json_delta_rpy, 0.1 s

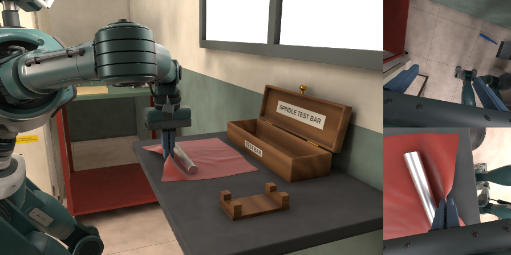R 362 -232 24, -1 0 -100, -100 9 1, 2. L 408 408 122, 0 0 -100, 0 -100 0, 110. Base. Camera 112 -974 328, 37 88 -29, 92 -39 -1

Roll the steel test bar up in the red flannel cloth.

{"right": {"position": {"x": 5.2, "y": -0.2, "z": 4.3}, "grip": 0.00}}
